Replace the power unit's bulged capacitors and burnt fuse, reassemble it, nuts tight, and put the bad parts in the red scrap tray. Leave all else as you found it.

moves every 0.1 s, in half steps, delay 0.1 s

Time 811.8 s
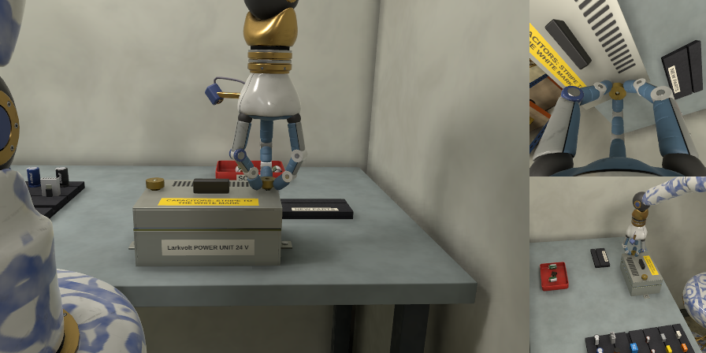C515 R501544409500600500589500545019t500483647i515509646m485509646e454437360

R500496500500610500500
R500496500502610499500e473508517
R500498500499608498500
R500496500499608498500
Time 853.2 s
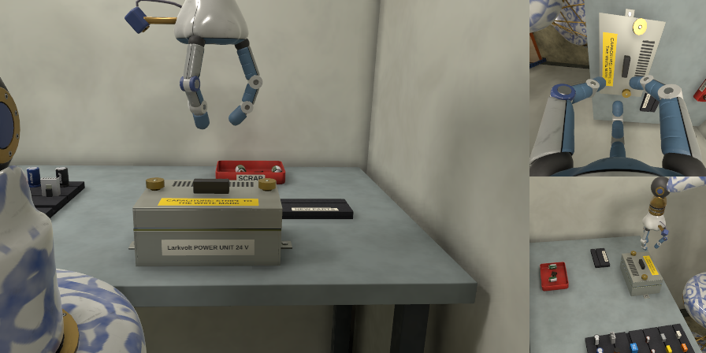C515 R482520400500600500539500592040t500472647i525514647m476514646e450428332

hold
hold
hold
hold
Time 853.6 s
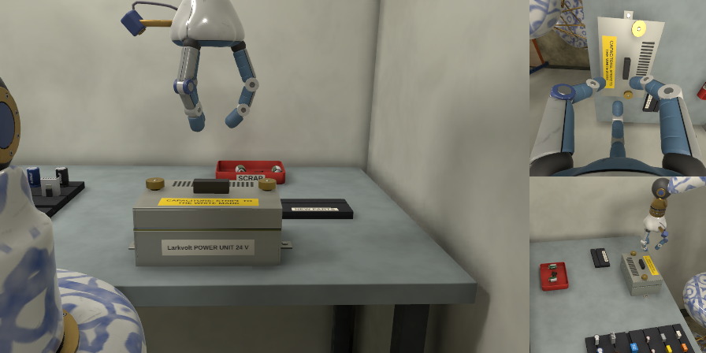C515 R481521399500600500541500591040t500472647i525514647m476514646e450427331

hold
hold
hold
hold
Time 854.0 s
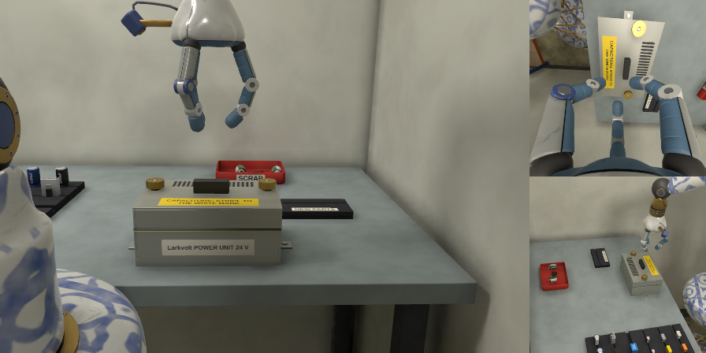C515 R481521399500600500541500591040t500472647i525514647m476514646e450427331

hold
hold
hold
hold
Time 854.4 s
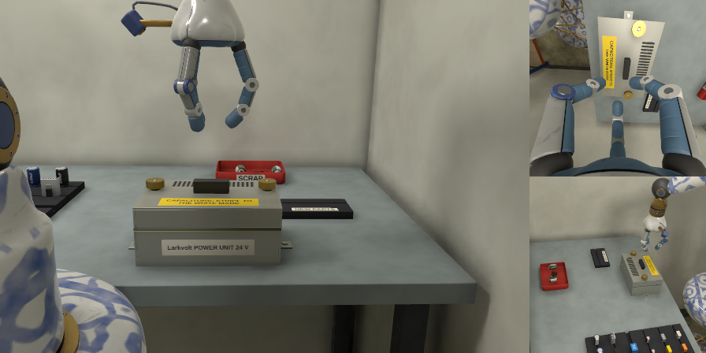C515 R481521399500600500541500591040t500472647i525514647m476514646e450427331

done
